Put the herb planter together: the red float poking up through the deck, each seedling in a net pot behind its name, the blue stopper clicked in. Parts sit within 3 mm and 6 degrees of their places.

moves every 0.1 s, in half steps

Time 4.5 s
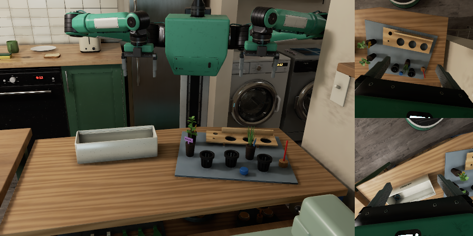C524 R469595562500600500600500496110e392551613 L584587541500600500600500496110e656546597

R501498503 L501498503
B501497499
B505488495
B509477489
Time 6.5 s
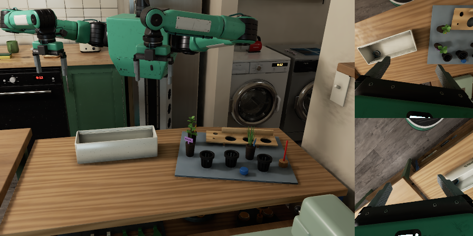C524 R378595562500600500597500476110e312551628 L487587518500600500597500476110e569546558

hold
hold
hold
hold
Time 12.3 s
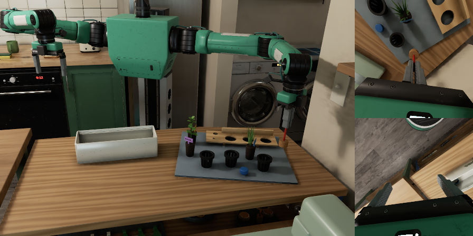C524 R377595562500600501597500476110e312551628 L602615497500600500574500567005e605566589

L434408505e488472483
L418422507e486472483
L403442506e484478482
L393462508
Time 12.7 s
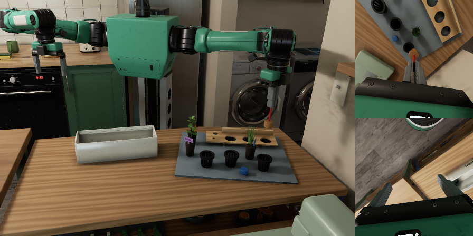C524 R377595561500600501597500476110e312551628 L585598497500600500574500567005e603561587

L388480509
L385494507
L385502507
L385506507e470486464
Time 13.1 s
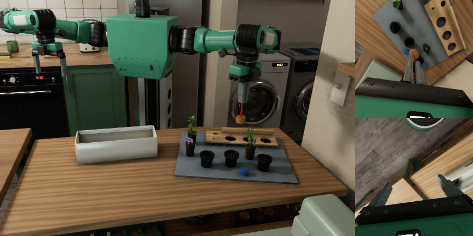C524 R377595561500600501597500476110e312551628 L561597498500600500574500567005e599559581

L387508508
L387506508500498500500
L387508508
L387508508
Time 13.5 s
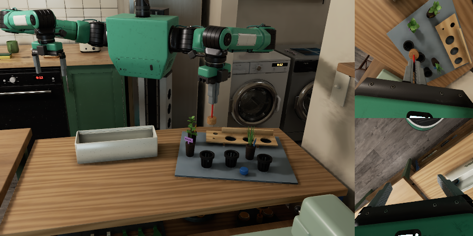C524 R377595561500600501597500476110e312551628 L536599499501600500573499568005e591556573

L387508508e448488454
L387506508e442484454
L387506508499500502500e439486455
L387508508
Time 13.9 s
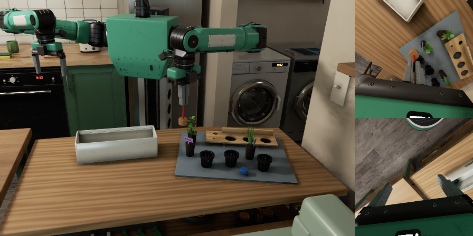C524 R377595561500600501597500476110e312551628 L511601500500600500573499568005e579553563

L387508506
L387508506
L388508509
L388508509
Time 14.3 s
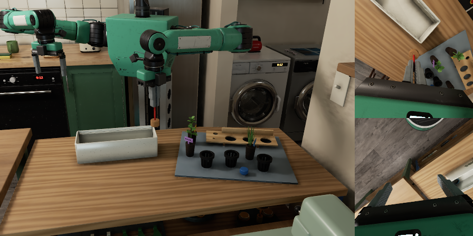C524 R377595561500600501597500476110e312551628 L486603501501600500573499568005e563552553

L387506508e410492466
L387508508
L389508507
L389510507
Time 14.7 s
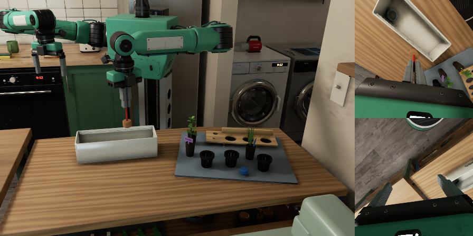C524 R377595561500600501597500476110e312551628 L461605502501600500573499568005e543551546

L389512507
L389514507
L392520506
L398528506
